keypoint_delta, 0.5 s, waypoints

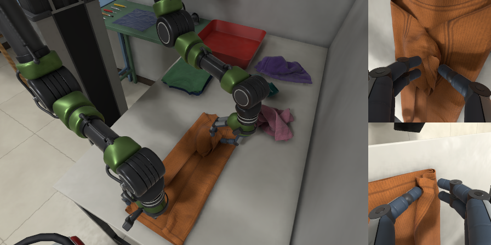R -133 626 232, -44 86 23, -73 -50 46, 26, tips 0 -22 145, 12 21 146, -12 21 146. L 128 619 472, -47 85 25, 72 53 -45, 26, tips 0 23 145, 12 -21 146, -12 -21 146. Base. Camera 659, 0 76 65, 100 0 0

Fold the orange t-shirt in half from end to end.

R497496502515506492506507497t500500500i500501500m500501500 L496495503516507491506508496t500501500i500499500m500499500 B500500500
